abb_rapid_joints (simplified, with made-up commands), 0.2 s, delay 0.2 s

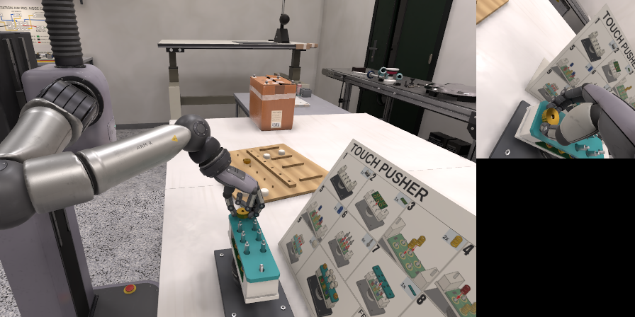R joints 142 100 38 132 -125 -72 54, 419 -303 863, 0 1 -100, 97 -26 -1, 20, tips 12 24 104, 21 56 105, 6 58 105, -8 36 47. Torso joints 682. Base. Camera 300 -837 1220, 18 90 -39, 98 -19 2
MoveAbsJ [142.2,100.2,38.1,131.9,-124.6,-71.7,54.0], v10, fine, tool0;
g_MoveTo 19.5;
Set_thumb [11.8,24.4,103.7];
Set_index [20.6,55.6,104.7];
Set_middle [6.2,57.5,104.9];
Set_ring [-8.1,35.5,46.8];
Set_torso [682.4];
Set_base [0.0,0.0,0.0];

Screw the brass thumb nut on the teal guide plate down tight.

MoveAbsJ [137.7,69.0,33.6,127.2,-116.4,-90.8,121.9], v800, fine, tool0;
g_MoveTo 3.6;
Set_thumb [14.5,36.4,100.0];
Set_index [19.2,49.9,103.2];
Set_middle [5.4,46.8,101.3];
Set_ring [-8.1,35.5,46.7];
Set_base [0.0,0.1,0.0];
